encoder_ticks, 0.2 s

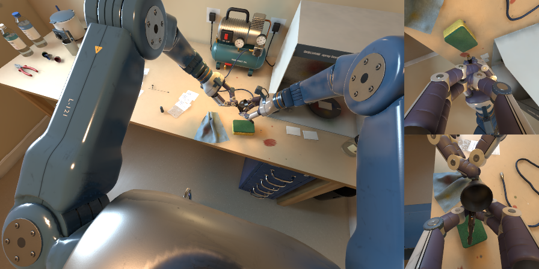R joints 122 -10 84 69 -50 -42, 608 1 115, 6 67 -74, 100 -5 3, 1, tips 0 -8 145, 12 12 146, -12 9 145. L joints 121 0 80 60 -60 115, 612 50 150, 0 -75 -66, 92 -25 29, 0, tips 0 -7 139, 12 3 142, -12 5 141. Torso joints 690. Camera 143 22 676, 48 16 -86, 32 -95 -1
3431,1930,2999,2834,1480,1574,1,0,-8,145,12,12,146,-12,9,145,3430,2051,2963,2736,1366,3362,0,0,-7,139,12,3,142,-12,5,141,690

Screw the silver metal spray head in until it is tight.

3432,1929,3000,2835,1479,1570,0,0,22,125,12,-18,128,-12,-18,129,3436,2058,2964,2727,1363,3368,0,0,3,144,12,-3,146,-12,-2,146,690
